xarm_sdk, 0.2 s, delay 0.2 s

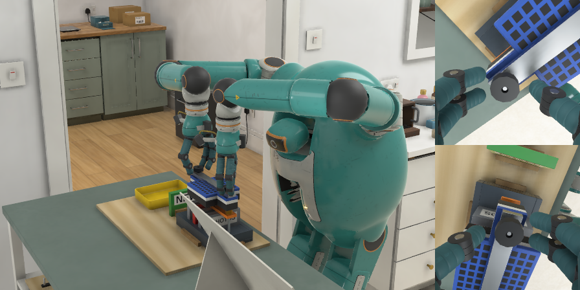R 413 -37 175, -1 0 -100, -95 -30 1, 42, tips 0 -30 145, 12 29 146, -12 28 146. L 412 118 175, -1 0 -100, -70 -72 1, 41, tips 0 30 146, 12 -28 147, -12 -29 147. Base. Camera 1219 1401 797, -49 -81 -32, -86 52 0
right.set_servo_cartesian([413.4, -36.6, 175.1, 179.6, -0.1, -72.3])
right.set_gripper_position(280)
right.move_thumb(0.0, -30.0, 145.1)
right.move_index(11.5, 28.9, 146.3)
right.move_middle(-11.5, 28.4, 146.2)
left.set_servo_cartesian([412.2, 117.6, 174.7, 179.3, 0.5, -44.0])
left.set_gripper_position(277)
left.move_thumb(0.0, 29.7, 145.9)
left.move_index(11.5, -28.4, 146.7)
left.move_middle(-11.5, -28.8, 146.8)
base.move(0.0, 0.0, 0.0)

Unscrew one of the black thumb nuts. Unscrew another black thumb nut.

right.set_servo_cartesian([414.0, -38.2, 174.9, 179.7, 0.0, -125.6])
right.set_gripper_position(283)
right.move_thumb(0.0, -30.2, 145.1)
right.move_index(11.5, 29.2, 146.2)
right.move_middle(-11.5, 28.7, 146.2)
left.set_servo_cartesian([412.2, 119.6, 175.1, 179.2, -0.3, -97.2])
left.set_gripper_position(281)
left.move_thumb(0.0, 29.9, 145.8)
left.move_index(11.5, -28.7, 146.6)
left.move_middle(-11.5, -29.3, 146.7)
